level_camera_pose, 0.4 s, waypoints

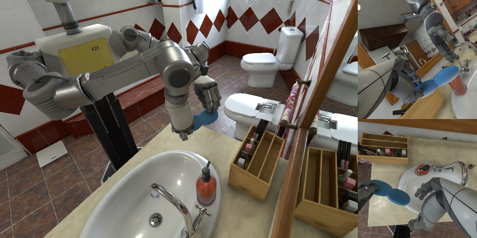R -40 393 470, -25 67 70, 21 74 -64, 65, tips 12 10 134, 26 91 136, 7 91 135, -11 43 71. L 73 424 555, 20 85 -48, -41 52 75, 7, tips 16 -37 134, 24 -60 135, 7 -60 135, -11 -55 131. Camera 686, -7 64 77, 99 11 0
R490598367475567570521574436065t500500500i500500500m500500500r500500500 L518606389520585452459552575007t500500500i500500500m500500500r500500500

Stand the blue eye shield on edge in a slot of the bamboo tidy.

R478594356480583552530556422065r500500501 L539606380518594472437533570000t502481493i498512495m499506497r500503498
